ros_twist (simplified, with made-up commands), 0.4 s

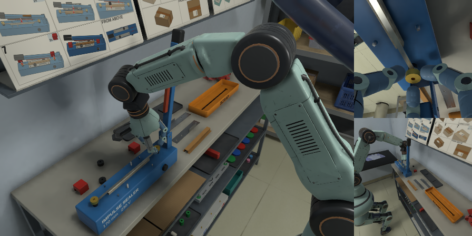R 477 6 936, -11 -27 -96, 63 -76 15, 22, tips 0 -19 146, 17 9 146, -16 10 146. Base. Camera 51 498 1489, 47 -68 -57, -82 -58 1

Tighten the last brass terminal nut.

twist: {linear: {x: -0.011, y: 0.000, z: 0.000}, angular: {x: -0.01, y: 0.00, z: 1.79}}
gripper: {position: 0.024}
thumb: {thumb_x: 0.000, thumb_y: 0.000, thumb_z: 0.000}
index: {index_x: 0.000, index_y: 0.000, index_z: 0.000}
middle: {middle_x: -0.003, middle_y: 0.000, middle_z: 0.001}
cmd_vel: {linear: {x: 0.000, y: 0.000}, angular: {z: 0.000}}
